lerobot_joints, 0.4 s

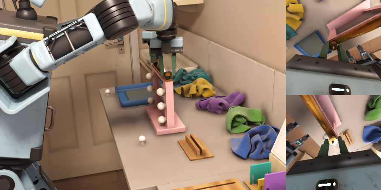R joints 133 23 -113 85 -63 83 164, 512 -124 236, 0 -1 -100, 94 -33 0, 30. L joints 114 21 -83 80 -83 101 -163, 521 92 236, 0 -1 -100, -69 -72 0, 28. Torso joints 487. Base. Camera 186 -1296 586, 18 92 -33, 97 -21 -6
{"right_j1.pos": 133.3, "right_j2.pos": 23.1, "right_j3.pos": -113.0, "right_j4.pos": 85.0, "right_j5.pos": -62.9, "right_j6.pos": 82.8, "right_j7.pos": 164.2, "right_grip.pos": 27, "left_j1.pos": 113.6, "left_j2.pos": 20.5, "left_j3.pos": -83.5, "left_j4.pos": 80.0, "left_j5.pos": -83.3, "left_j6.pos": 100.6, "left_j7.pos": -163.4, "left_grip.pos": 26, "t1.pos": 487.5, "forward.pos": 0.0, "left.pos": 0.0, "turn_left.pos": 0.0}

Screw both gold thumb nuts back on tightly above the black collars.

{"right_j1.pos": 132.4, "right_j2.pos": 23.3, "right_j3.pos": -112.3, "right_j4.pos": 84.9, "right_j5.pos": -63.9, "right_j6.pos": 83.1, "right_j7.pos": 157.4, "right_grip.pos": 32, "left_j1.pos": 113.9, "left_j2.pos": 20.7, "left_j3.pos": -84.7, "left_j4.pos": 80.0, "left_j5.pos": -82.6, "left_j6.pos": 99.7, "left_j7.pos": -156.9, "left_grip.pos": 32, "t1.pos": 488.9, "forward.pos": -0.1, "left.pos": 0.0, "turn_left.pos": 0.0}
